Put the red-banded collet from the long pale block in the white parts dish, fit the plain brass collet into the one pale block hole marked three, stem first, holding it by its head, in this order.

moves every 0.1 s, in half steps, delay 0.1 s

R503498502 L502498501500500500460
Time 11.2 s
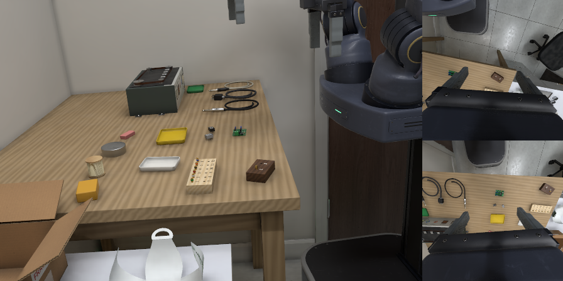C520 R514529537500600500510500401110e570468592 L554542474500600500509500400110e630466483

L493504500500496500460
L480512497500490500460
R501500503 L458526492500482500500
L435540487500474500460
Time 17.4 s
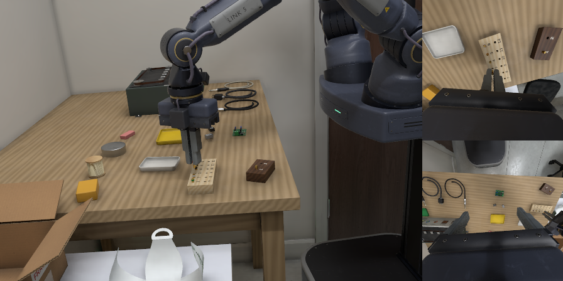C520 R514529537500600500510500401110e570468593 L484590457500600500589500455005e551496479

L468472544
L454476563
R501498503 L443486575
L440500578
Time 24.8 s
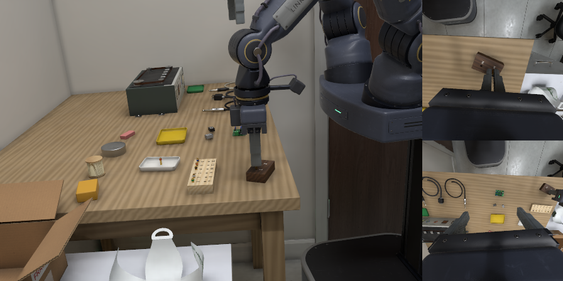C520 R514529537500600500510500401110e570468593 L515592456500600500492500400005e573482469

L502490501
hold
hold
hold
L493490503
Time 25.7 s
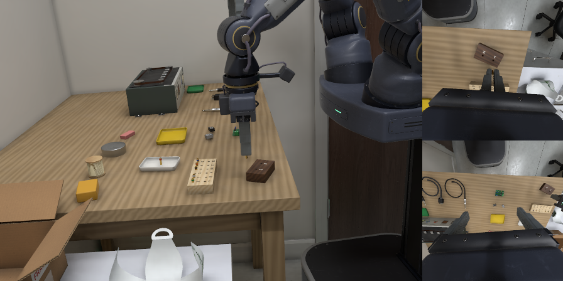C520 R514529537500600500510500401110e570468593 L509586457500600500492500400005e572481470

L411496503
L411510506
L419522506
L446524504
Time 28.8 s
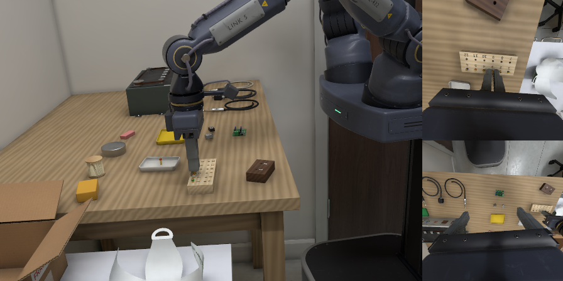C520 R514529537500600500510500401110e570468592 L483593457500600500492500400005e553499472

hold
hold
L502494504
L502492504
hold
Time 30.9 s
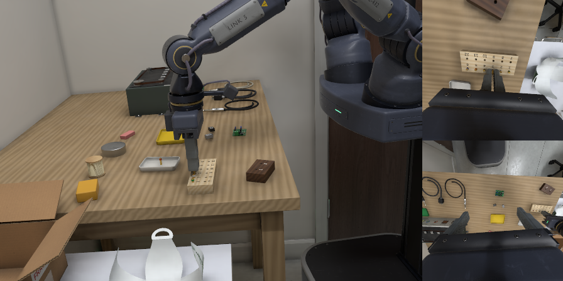C520 R514529537500600500510500401110e570468592 L483593457500600500492500400005e552499472

hold
hold
hold
hold
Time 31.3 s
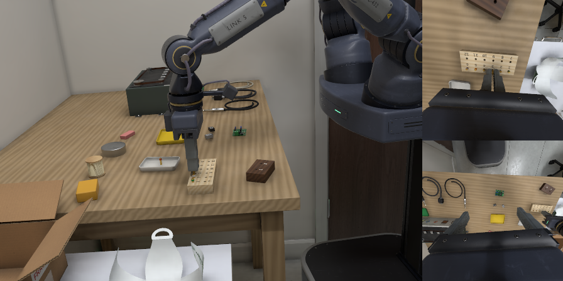C520 R514529537500600500510500401110e570468592 L483593457500600500492500400005e552499472

hold
L502498504
L502496504
hold
L503496502
hold
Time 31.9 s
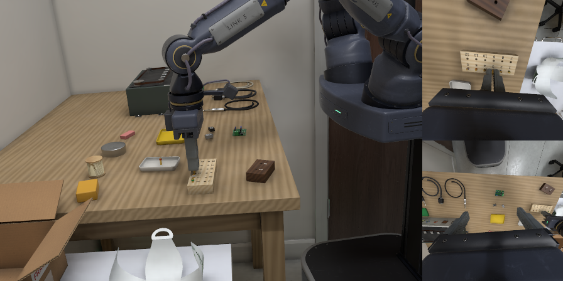C520 R514529537500600500510500401110e570468593 L483593457500600500492500400005e552499472

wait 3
L502500501
L502502501
hold
L502502504
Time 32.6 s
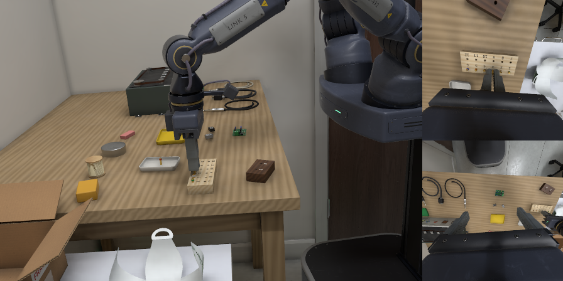C520 R514529537500600500510500401110e570468593 L483593457500600500492500400005e552499472

L502504504
L503508502
L502508501
L502506501
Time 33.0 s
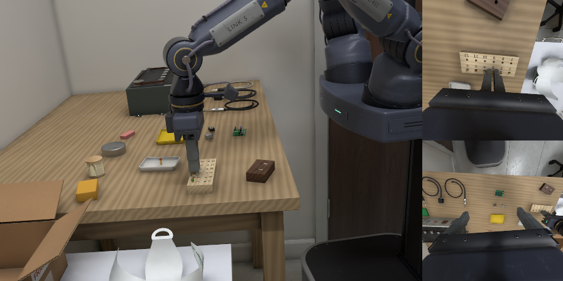C520 R514529537500600500510500401110e570468593 L484594457500600500492500400005e552499472

hold
L503502502
hold
hold
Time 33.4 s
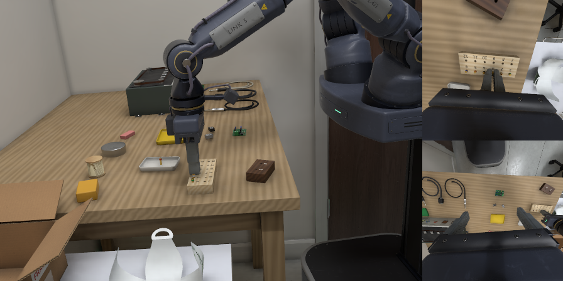C520 R514529537500600500510500401110e570468593 L484595457500600500492500400005e552500472

L503500502501500498510
L503500502500500500505
L502500504500500500500
L501500503
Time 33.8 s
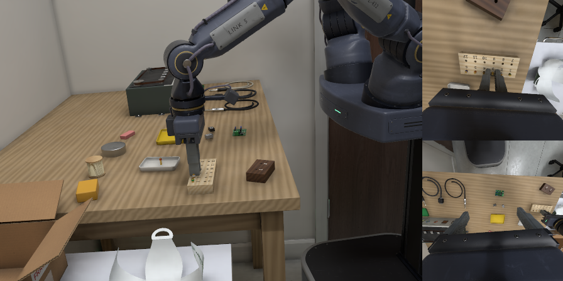C520 R514529537500600500510500401110e570468593 L484595457500600500492500400013e552500472

L501492503
L502482501
L502462501
L502442501
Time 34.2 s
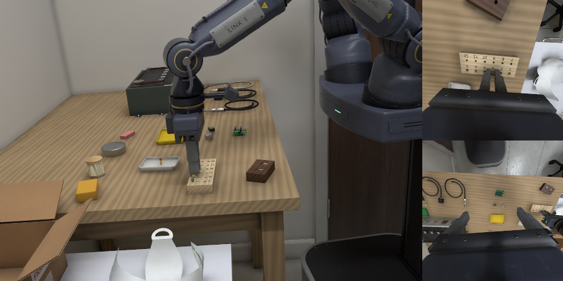C520 R514529537500600500510500401110e570468593 L484593457500600500492500400009e552499472

L501426503
L502418504
L502424504
L503446502
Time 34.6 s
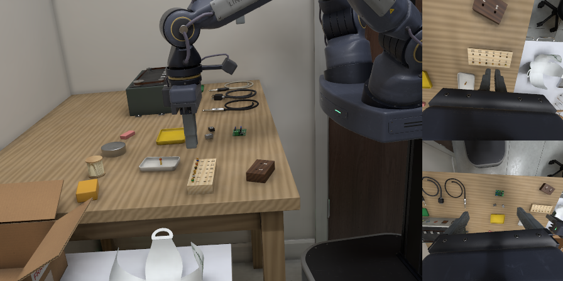C520 R514529537500600500510500401110e570468593 L484578457500600500492500400009e556494473

L502470501
hold
hold
hold
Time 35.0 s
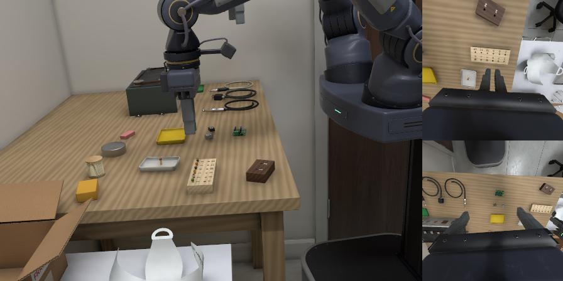C520 R514529537500600500510500401110e570468593 L484573457500600500492500400009e557492474

hold
hold
hold
hold
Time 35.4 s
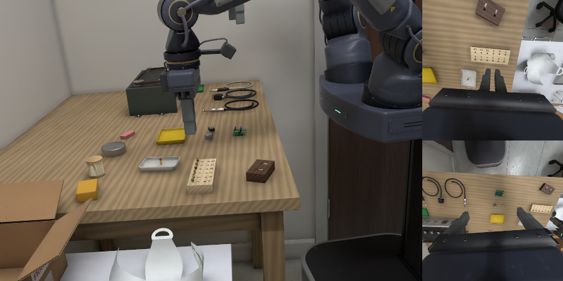C520 R514529537500600500510500401110e570468593 L484573457500600500492500400009e557492474

hold
hold
hold
hold
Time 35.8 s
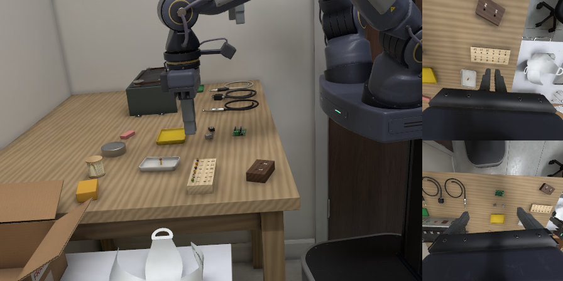C520 R514529537500600500510500401110e570468593 L484573457500600500492500400009e557492474

done
